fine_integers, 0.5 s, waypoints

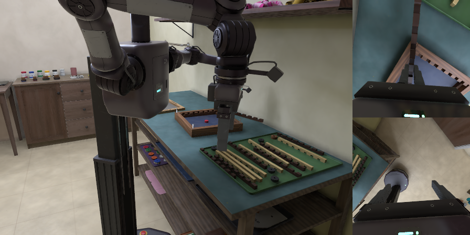R 441 -369 382, -1 1 -100, 0 -100 -1, 110. L 374 633 123, -1 1 -100, -45 -89 0, 12. Base. Camera 495 -900 608, -29 89 -34, 95 31 0
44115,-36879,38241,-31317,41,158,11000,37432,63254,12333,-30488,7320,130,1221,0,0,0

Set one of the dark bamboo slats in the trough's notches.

43261,-35771,38949,-31424,-2,3,11000,36657,64162,12035,-30558,7278,-16,0,-93,113,24
